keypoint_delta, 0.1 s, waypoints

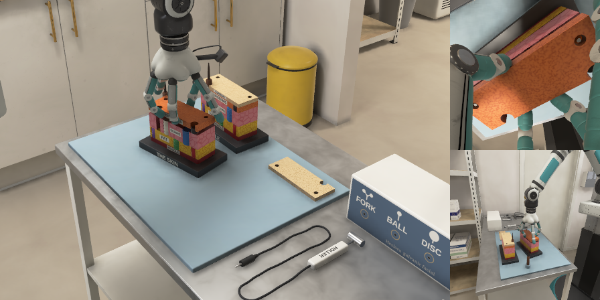R -104 667 1195, 1 100 -1, -66 0 -75, 57, tips 0 -35 146, 94 -31 143, 21 31 146, -22 31 146, -98 -32 141. Base. Camera 793, 0 54 84, 100 0 0

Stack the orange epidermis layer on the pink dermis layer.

R501505499488500492508500512t500522491i500500500m492482493r507482493l498499498 B500499500
